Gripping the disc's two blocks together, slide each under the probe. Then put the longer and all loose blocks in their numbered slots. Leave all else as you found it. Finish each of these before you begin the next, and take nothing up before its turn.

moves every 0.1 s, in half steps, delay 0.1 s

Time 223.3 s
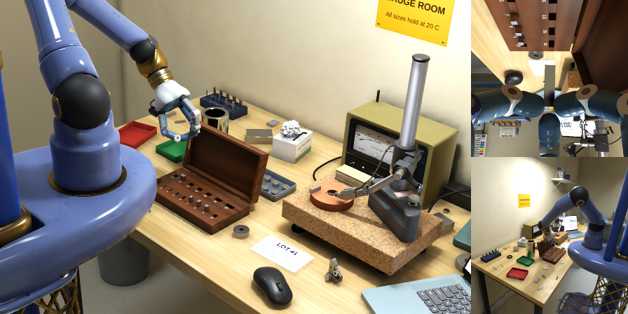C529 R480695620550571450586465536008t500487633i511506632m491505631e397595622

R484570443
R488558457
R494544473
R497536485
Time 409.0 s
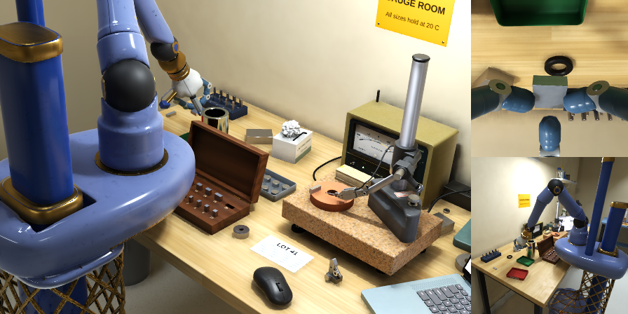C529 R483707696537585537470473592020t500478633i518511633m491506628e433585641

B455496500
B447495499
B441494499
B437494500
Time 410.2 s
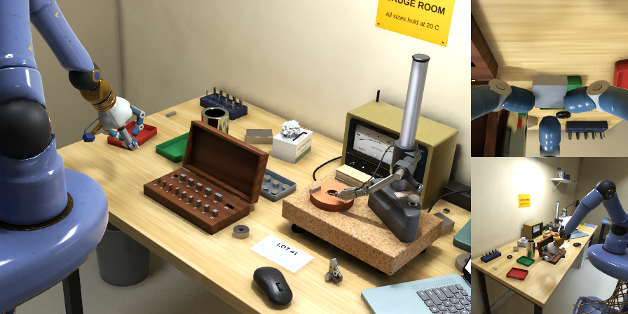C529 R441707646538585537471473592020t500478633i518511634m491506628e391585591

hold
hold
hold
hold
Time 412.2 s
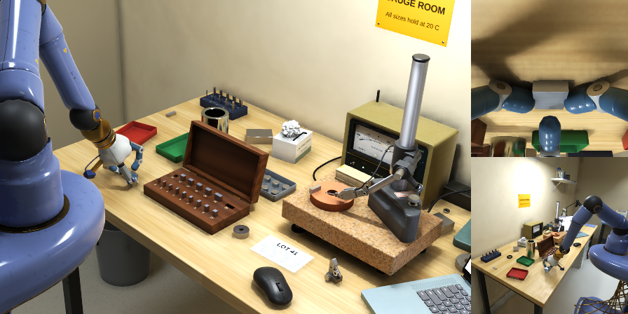C529 R441732646538585537470473592020t500478632i518512633m491506628e393604602

hold
R500502500t500505497i494493496
Rt500502499i498497499
Rt500499500i501500500
Rt500498500i502501500m499501500
Rt500497500m498501500
Rt500497500i503501500m497502500
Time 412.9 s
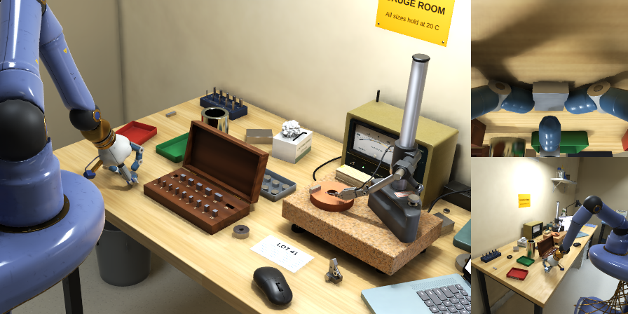C529 R441732646538585537470473592022t500477632i518512633m490506628e393604602

Rt500493501i506503500m493504501
Ri506502500m490505503
Rt500494501i506501500m491505503
Rm494503503
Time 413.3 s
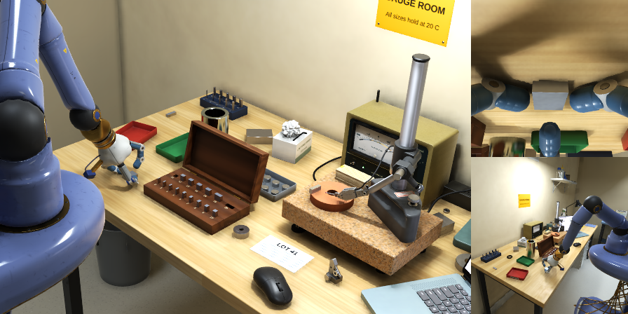C529 R441732646538585537470473592033t500473631i522514632m482510630e393604602

Rt500498502i501499501m496502502
Rt500499501
Rt500500501
Rt500503500i499499499m501499499
Rt500505499i496497498m505497498
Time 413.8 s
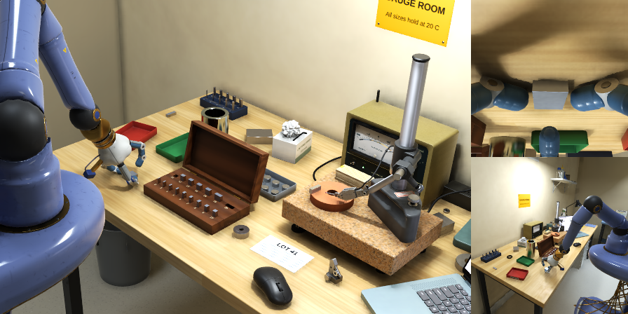C529 R440732646538585537470474592038t500473632i523514632m477513632e393604602

hold
Rt500499501i501500501m498501501
Rt500497502
Rt500496502
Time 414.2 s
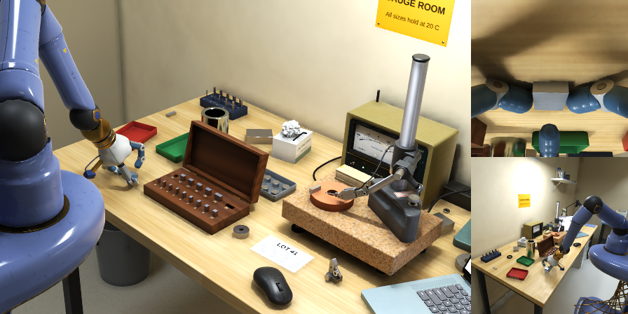C529 R441732646538585537470474592032t500476631i521512632m480512632e393604602

Rt500496502i502501501
R499500498
R501496497t500496502i502501501
R501482497498500504500
R499468498494500509500
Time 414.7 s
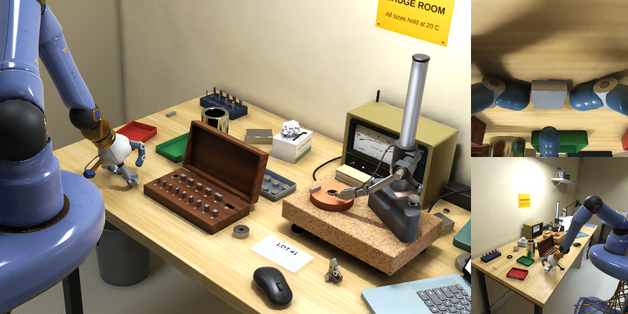C529 R441732646538585537470474592038t500473633i523513633m477513633e393604602

R499460498485502517500t500501499
R499460498476502525500t500502499
R498456497468502535500
R498456497464504540500
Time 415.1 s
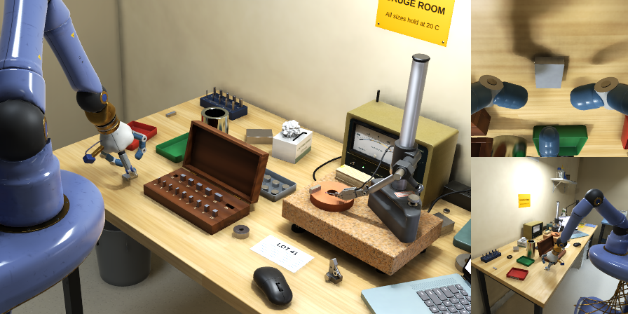C529 R440725645528592527474480594039t500472633i524514633m477513633e400595598

R498464497463504539500
R498482497471502532500e545514506
R499506498482502519500
R500522500
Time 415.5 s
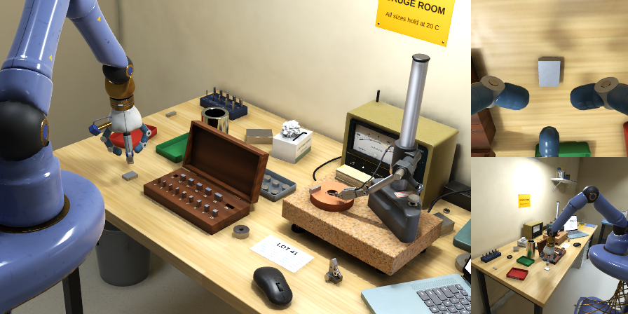C529 R438718643503600503479497598038t500473633i524514633m477513633e413593596

R500520500
hold
hold
hold
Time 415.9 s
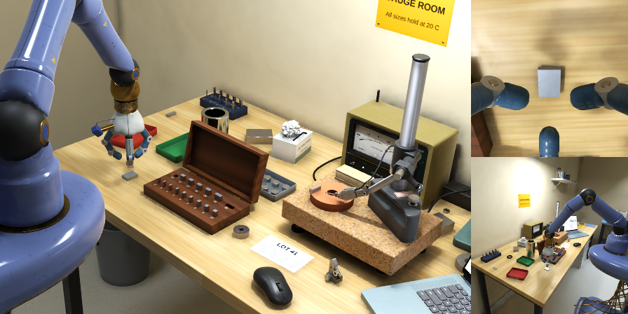C529 R438721643500600500479500598038t500473633i524514633m477513633e415596598

R509516506500502500500
R517534515500504500500
R519542518500504500500
R518538517
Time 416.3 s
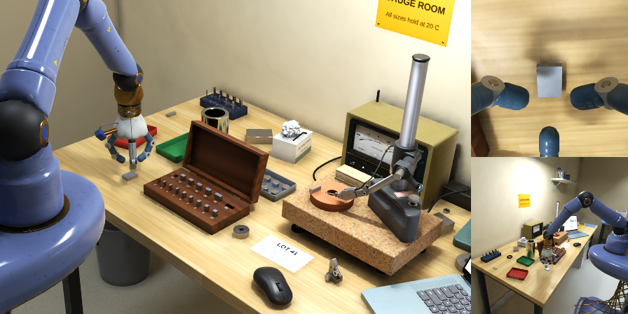C529 R440726646500600500481500598038t500473633i524514633m477513633e416599600

R514532510502502499500
R507526503
R501522502
R500520500
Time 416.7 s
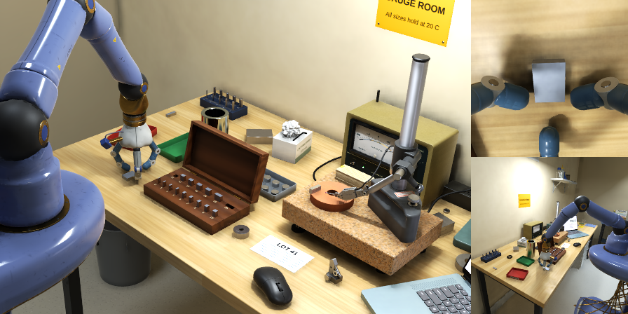C529 R443733647500600500482500598038t500473633i524514633m477513633e418606603

hold
R500504500
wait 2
R500500500t500505500i495497500m504498500
R498496501498500501500t500510500i491495500
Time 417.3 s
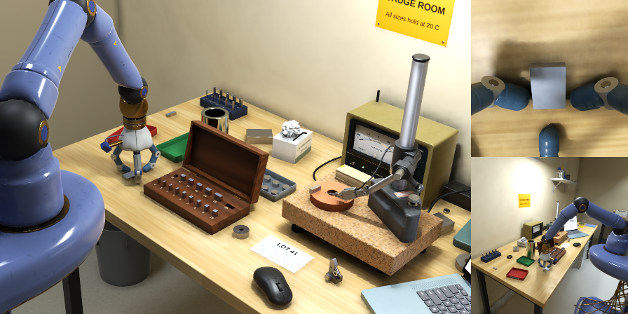C529 R443734648500600500482500598037t500473633i523514632m477513632e419608604

Rt500506500i496497500m504498500
Rt500498500i500499500m504498500
Ri501499499m504498500
Rt500499499i499499499m502499500
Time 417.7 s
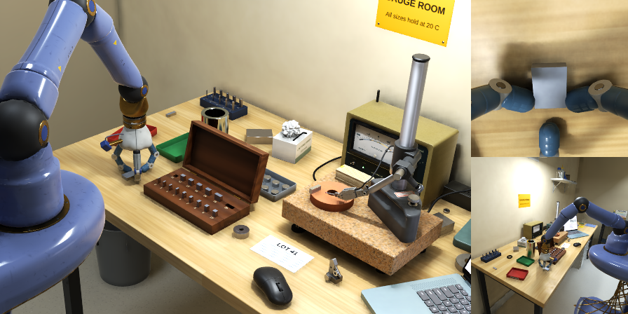C529 R442734648500600499482500598028t500477633i520512633m482510632e419608604

Rt500503499i496498498m502499499
R500498500t500505498i493496497m504498497
R500494500t500506497i492495496m505497496
R502490499
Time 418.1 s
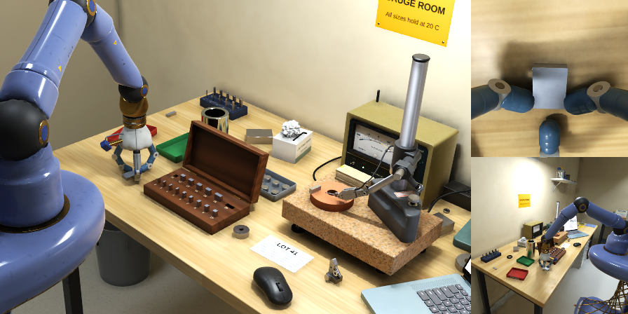C529 R442734648500600499482500598024t500478633i517512632m486508631e419608604

R502484499t500507497i494493496m503498499
R500480500
R500486500i496492496
hold
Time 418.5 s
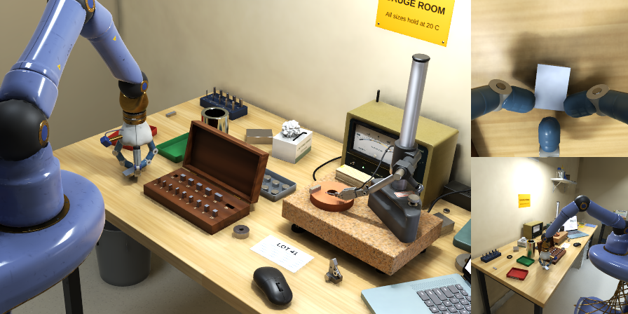C529 R442730648500600500482500598020t500478633i515513632m489506629e418606603

hold
Ri496491496
R500496500
R506476494
R514452486
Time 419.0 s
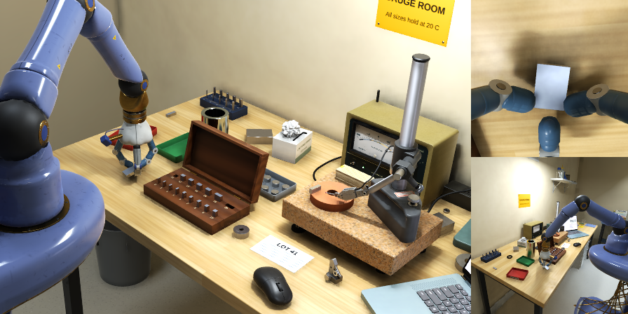C529 R443730648500600500482500598020t500478633i516513633m490506629e418605603

R531430470500498500500
R544416459500494500500i496490496
R555408449500494500500
R559408441498494501500e516434444
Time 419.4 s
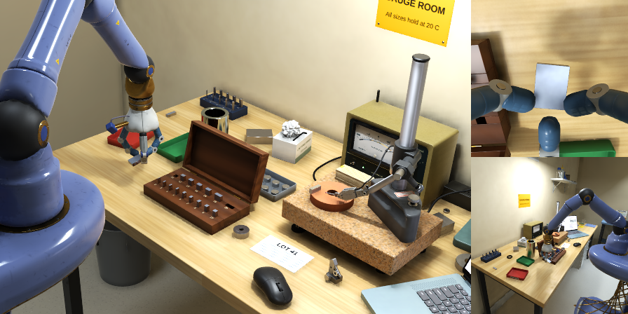C529 R449716642500600500480500598020t500478633i516512633m490506629e421594595

R570420432498492501500
R577438425497492499500
R586462416497490499500
R588484413500490500500
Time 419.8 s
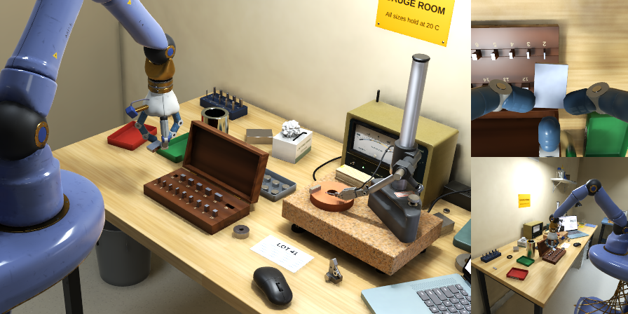C529 R463700628500600500475500597020t500478633i517512633m490506629e426581583

R590500411500490500500
R591506413497490499500
R590510411497492499500e552508473
R585516418502492496500e549508472
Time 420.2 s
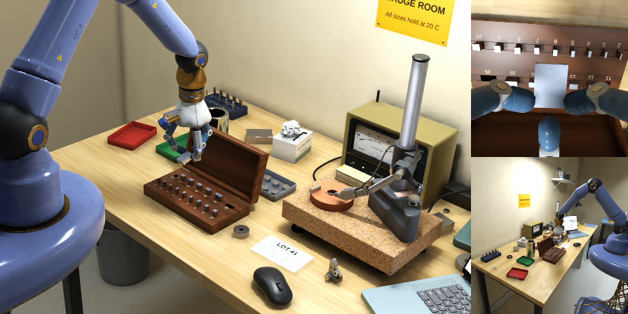C529 R483698609500600500468500595020t500478633i517512633m490506629e438579574

R568524436512494482500
R548532461523496466500
R523532485529498457500
R511530498532500455500
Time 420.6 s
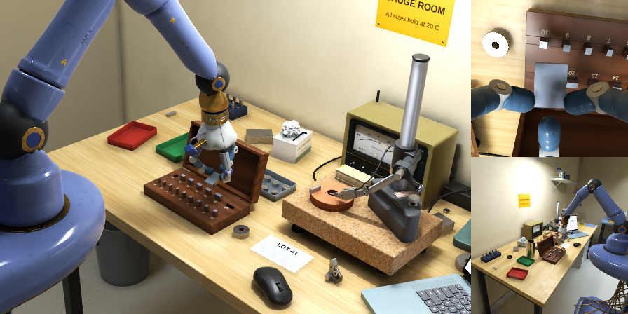C529 R498704595512599509463496593020t500478633i517512633m490506629e446578566

R508532502534502458500
R508534504534500465500
R507532507532498476500
R503534508528498484500
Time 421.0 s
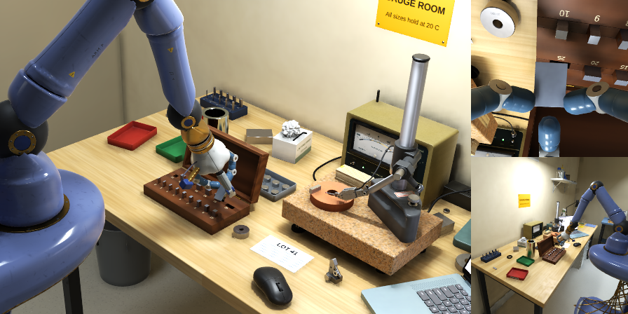C529 R501711595540587530460486591020t500478633i517512634m490506629e460581552

R499534506519498492500
R497530502
R494518499
R491506494
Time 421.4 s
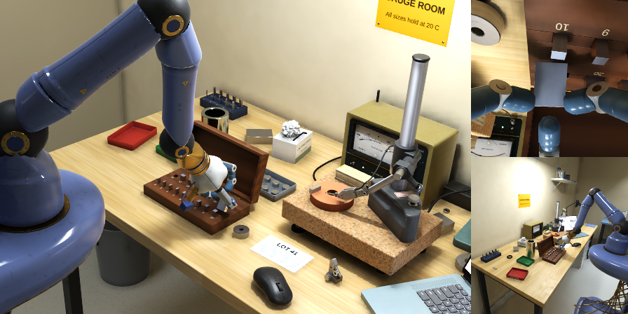C529 R502718597545579542458478588020t500478633i517512634m490506629e471591545

R489498491
R489496491
R490494492
R492494496
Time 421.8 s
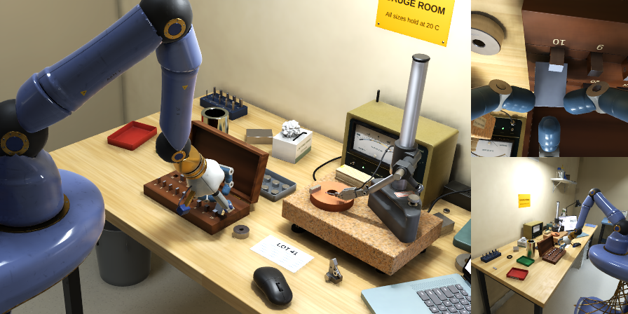C529 R500718595545579542458477588020t500478633i517512634m490506629e472592544

hold
R500498500
R507496507503500501500
R515492516510502501500
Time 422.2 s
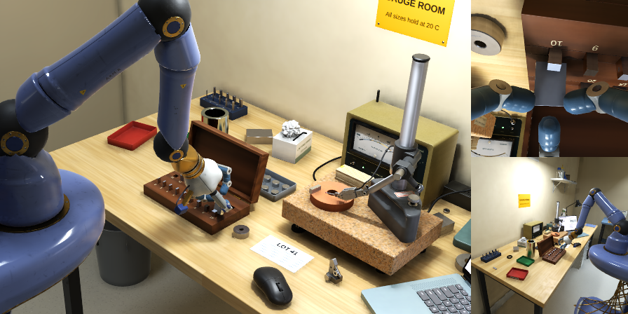C529 R499718594545579542458477588020t500478633i517512634m490506629e471591544

R521492524520506501500
R522494526530508502500
R518500519528508503500
R513506513522506500500
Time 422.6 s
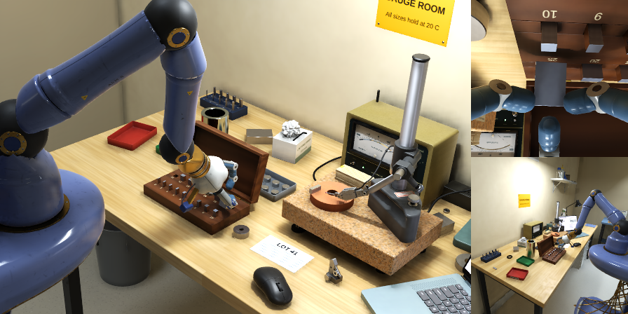C529 R503716599546573551461465585020t500478633i517512634m490506629e475595538

R506506508512502499500e518528473
Re509514484
hold
hold
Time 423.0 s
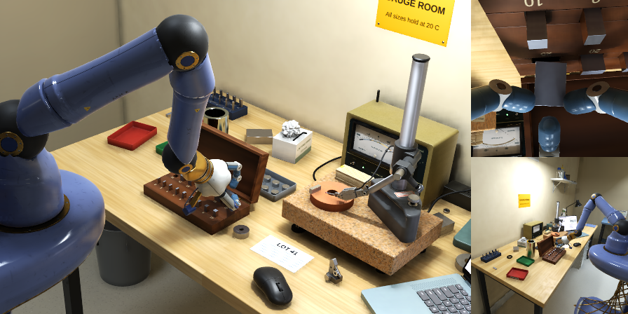C529 R505717601547568556464457582020t500478633i517512634m490506629e479600533

R502502499498496501500i496490495
R502504499497492502500
R506504501497494502500
R507504503
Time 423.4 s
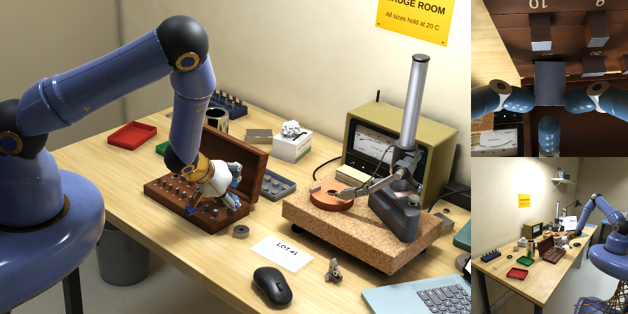C529 R505718601545569557461457582021t500478633i518511634m490506629e479600532

R508502504
R508502504
R507502503
R506502501i493492494
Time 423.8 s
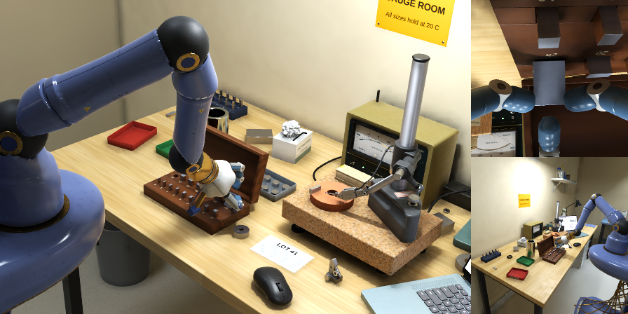C529 R507718602544570557461458582021t500478633i519511634m490506629e479601533

R503500501
hold
hold
hold
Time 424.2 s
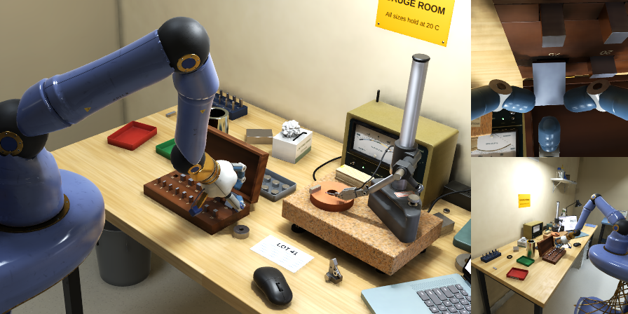C529 R507719602544570557461458582021t500478633i519511634m490506629e480601533

R500494500
R500488500
R500490500
hold
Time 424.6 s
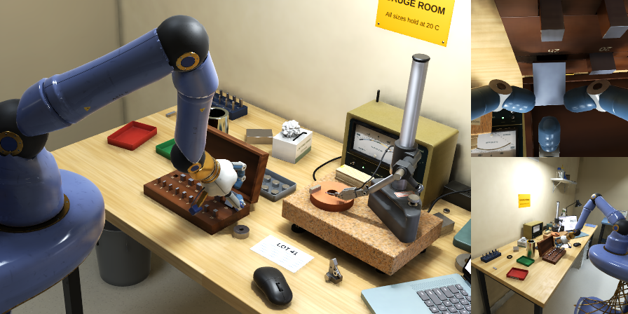C529 R507718602544570557461458582021t500478633i519511634m490506629e479600533

hold
R500482500
R498464497497500499500
R488458489491500504500
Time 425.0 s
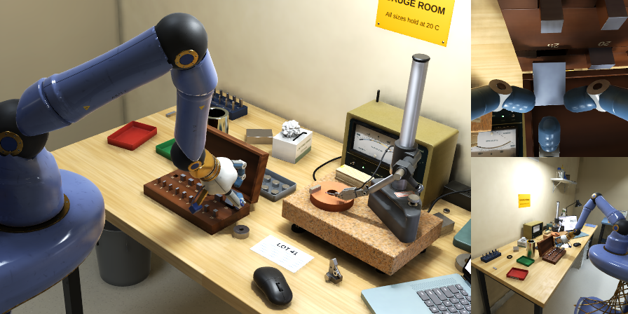C529 R508716603544570557461458582021t500478633i519511634m490506629e478598533

R481466482484502508500
R478500478483504511500
R482534481487504509500
R489546488
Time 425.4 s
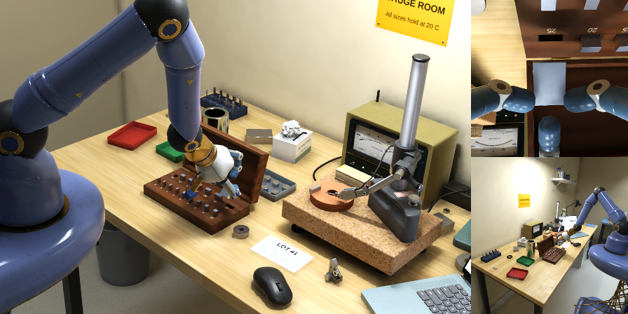C529 R504711599541577550464464586021t500478633i519511634m490506629e471588536

R494536494
R494518494
R493504493
R491498489
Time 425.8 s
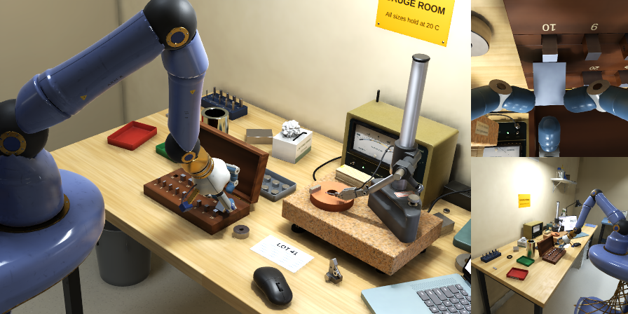C529 R502718597540579547465466587021t500478633i519511634m490506629e474593538

R489496488
R489494491
R492494491
R497496495498500501500e497496492
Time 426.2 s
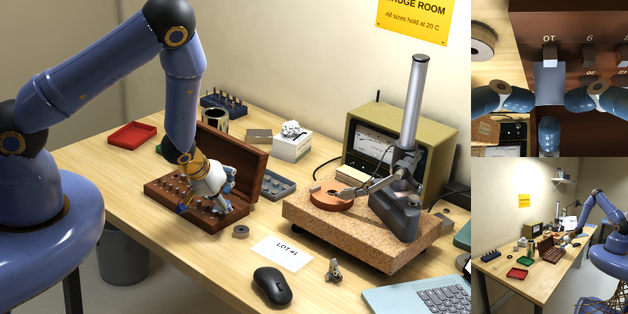C529 R500718595540579547465466587021t500478633i519511634m490506629e473592537

R500496500
R508494509502500499500
R514492517506500498500
R520494523517500496500
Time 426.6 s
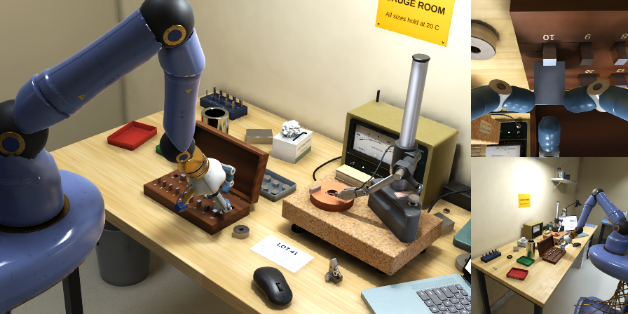C529 R500717595540579547465466587021t500478633i519511634m490506629e473591536

R522496526524500493500
R519502521522500493500
R512506514516498494500
R506504508
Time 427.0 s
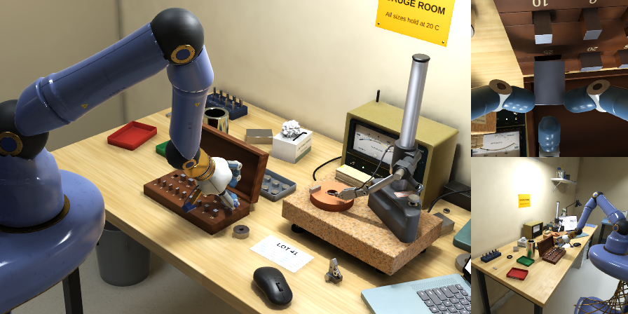C529 R504716600543570557464456582021t500478633i519511634m490506629e478598531

R501502502504500499500
hold
Rt500506497i492492494
hold
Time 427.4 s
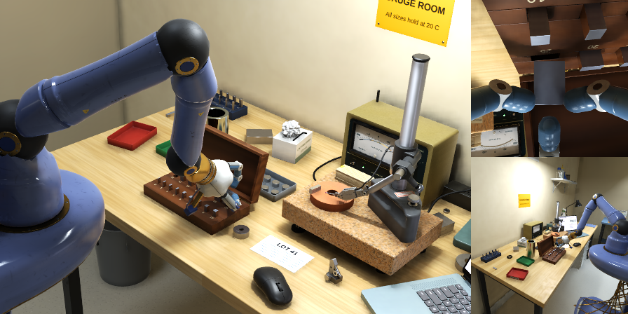C529 R505717601543567560463453580021t500478633i519511634m490506629e480601529

R504502502499502506500
R507504503497502509500
R505506504
R504504502
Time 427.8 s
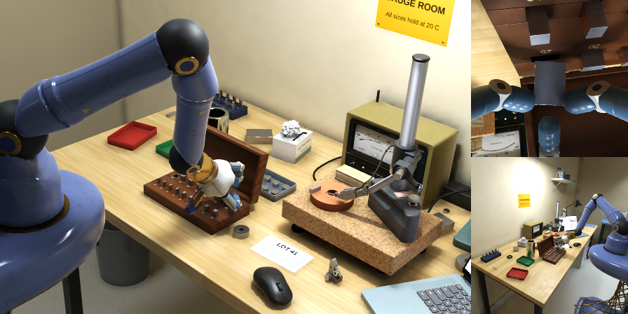C529 R506717601542569559465452581021t500478633i518511633m490506629e479601529

R503504501
R503502501
R501502502
hold
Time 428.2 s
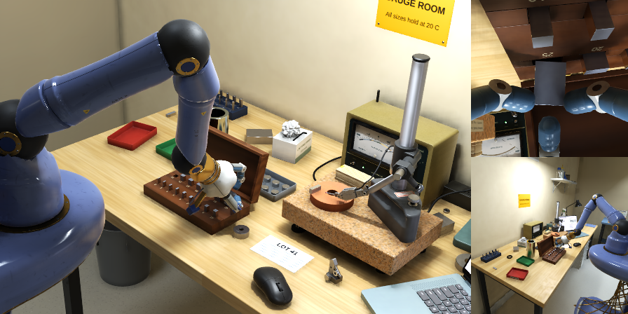C529 R506718602541570559466452581021t500478634i518511633m490506629e480601530

hold
hold
R503500501
R506500501
R506500501
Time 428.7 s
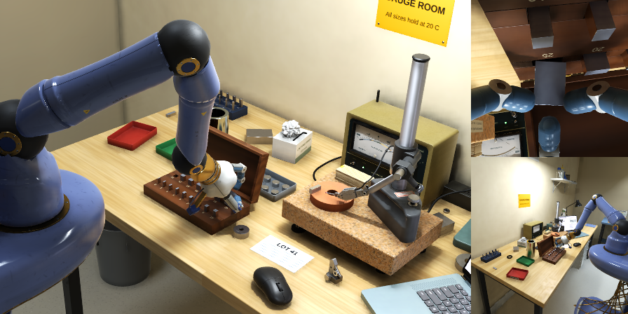C529 R507718602541570559466452581021t500478634i518511633m490506629e480602530

R506500498
R504500499t500506496i494491494
hold
hold
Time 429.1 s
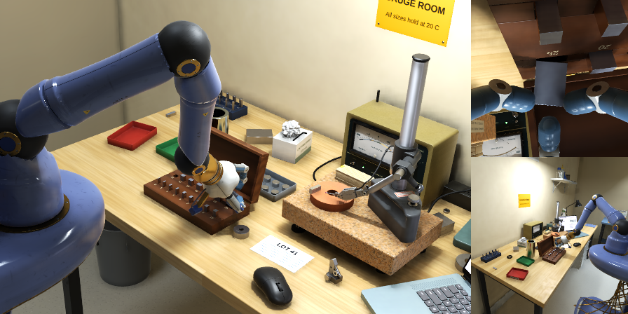C529 R508719602541570559466452581020t500478634i517511633m490506629e480602530

hold
R497500499500498493500
R496500501499496484500
R494502502498496482500i496491496e504510517
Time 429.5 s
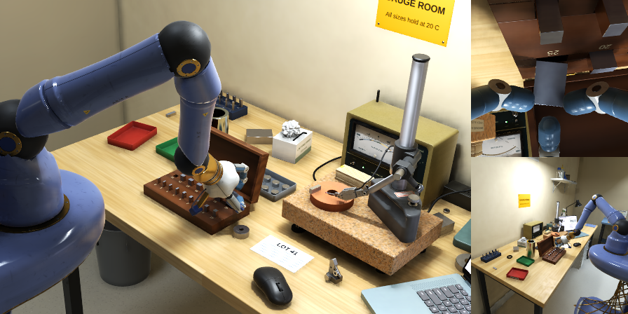C529 R508719602542569559464453581021t500478634i517511633m490506629e480602530

R491504501498500482500
R493504500499502484500
R494504499498502487500
R496502498
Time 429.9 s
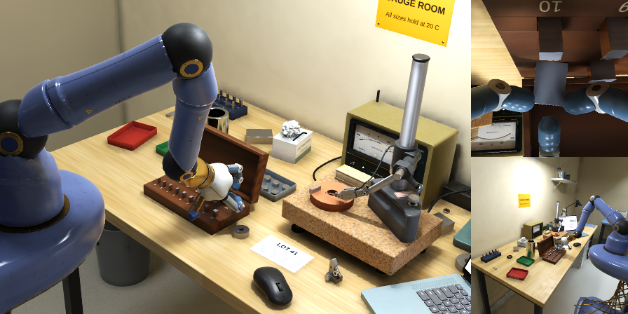C529 R507719602550564559458459581021t500478633i517511633m490506629e481605534

R497500499501500497500
hold
hold
R499500498494500499500
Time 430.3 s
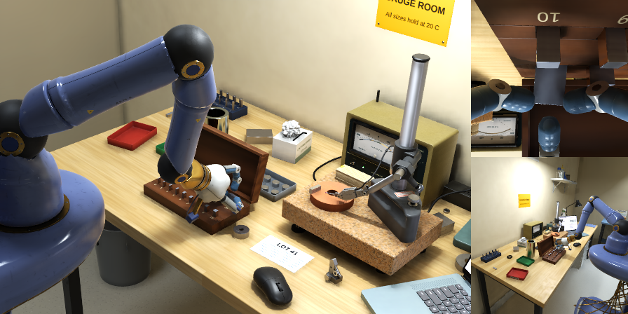C529 R506719602552562558457461581021t500478633i518511633m490506629e481606536

R496502498490500499500
R493504497488500501500
R494504499487500502500
R494504499487500502500
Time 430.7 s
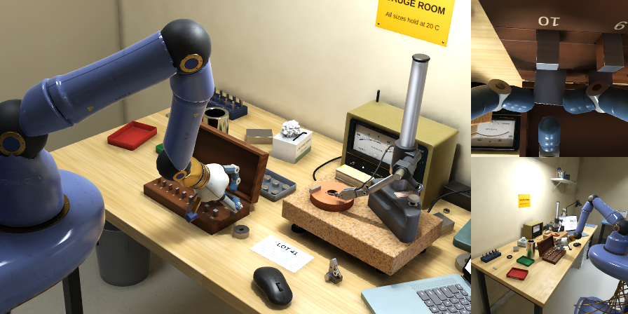C529 R505720602552565555456465583021t500478633i518511633m490506629e480604539

R496504501488502503500t500505497i496494497
Rt500502499i499498499
Rt500499500i501500500
Rt500498500i501501500m499501500
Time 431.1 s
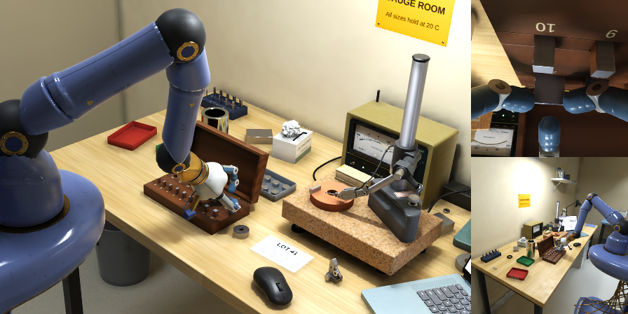C529 R505721602552570549458471586021t500478633i518511633m490506629e478601544

Rt500497500i502501500m498501500
Rt500495500i505503500m490506502
Rt500498500i504502500m490506503
Rt500499499i502501499
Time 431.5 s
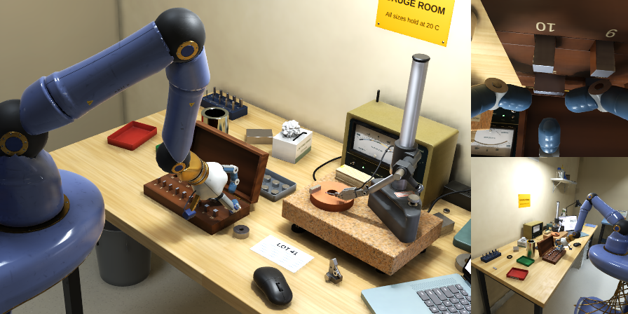C529 R505721602552570549458471586027t500474633i520512633m487508629e478601544

Rm496503502
hold
Rt500501500m498501501
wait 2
R497478495498500501500
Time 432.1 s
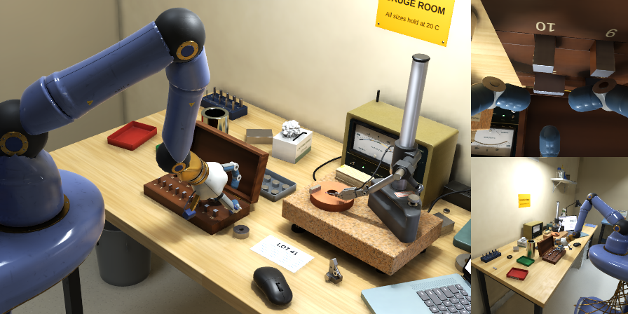C529 R505721602552570549458471586036t500474632i522513633m478513633e478601544

R493456493496500505500
R494450494488500515500
R498452497478500529500
R499454498470500542500
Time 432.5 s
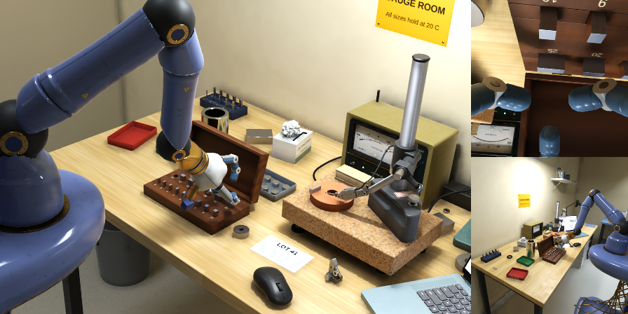C529 R503714600548575546459473587036t500474633i522513633m478513633e471591543

R494456499465498552500
R492456503464494558500
R487458506465494556500t500503500i498498500m503498500
R464466526468496545500t500505500i496497500m504497500
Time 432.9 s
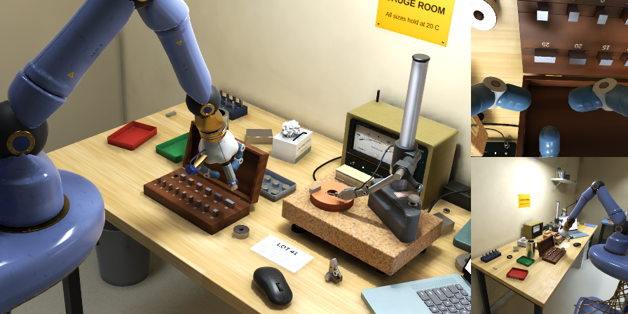C529 R501706599518595527465481592036t500474633i522513633m477513633e456579554

R438480551471498529500m504497500
R415492571479502512500t500503500i496498500m504498500
R405498585486504500500t500499499i499499499m502499499
R405498585489502495500t500502499i496498498m504498498
